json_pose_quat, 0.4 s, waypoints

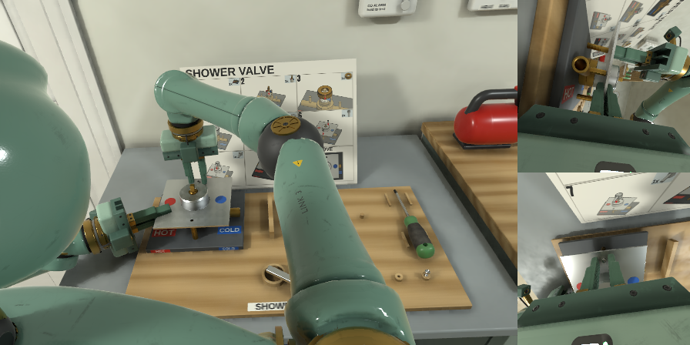R 616 -26 92, 0 -1 -100, 10 -99 1, 17. L 528 33 77, 42 -91 0, 0 0 100, 4. Base. Camera -15 -179 599, 78 2 -62, -1 -100 -5
{"right": {"position": [0.616, -0.026, 0.092], "rotation": [0.006, 0.999, 0.051, 0.001], "gripper": 0.017}, "left": {"position": [0.528, 0.033, 0.077], "rotation": [0.689, 0.691, 0.155, 0.152], "gripper": 0.004}, "base": [0.000, 0.000, 0.000]}

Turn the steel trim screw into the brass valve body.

{"right": {"position": [0.616, -0.026, 0.090], "rotation": [0.009, 0.879, 0.478, -0.004]}, "left": {"rotation": [0.689, 0.691, 0.156, 0.152], "gripper": 0.000}}
